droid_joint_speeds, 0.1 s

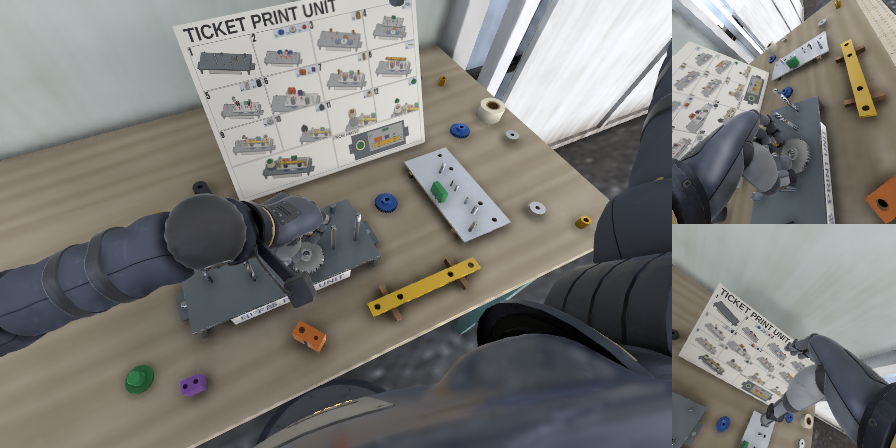R joints 109 56 -69 109 -98 99 -129, 511 -250 1210, 0 0 -100, 100 0 0, 96, tips 15 -12 123, 21 106 124, 4 106 125, -13 107 122, -28 104 102. L joints 61 19 -78 126 42 -76 36, 367 -87 909, 6 -2 -100, -45 89 -4, 10, tips 17 -29 106, 18 -65 108, 6 -43 71, -10 -40 63, -22 -40 56. Torso joints 671. Base. Head -25 57. Camera 125 -29 1369, 49 -23 -84, -42 -91 0

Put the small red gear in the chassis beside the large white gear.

[0.00, -0.01, 0.00, 0.01, 0.00, 0.00, 0.01, 0.00, 0.000, 0.000, 0.000, 0.000, 0.000, 0.000, 0.000, 0.000, 0.000, 0.000, 0.000, 0.000, 0.000, 0.000, 0.000, 0.39, 0.01, 0.41, 0.13, 0.60, -0.30, 0.02, 0.89, 0.000, 0.000, 0.000, 0.000, 0.000, 0.000, 0.000, 0.000, 0.000, 0.000, 0.000, 0.000, 0.000, 0.000, 0.000, 0.003, 0.000, 0.000, 0.00, 0.00, 0.00]
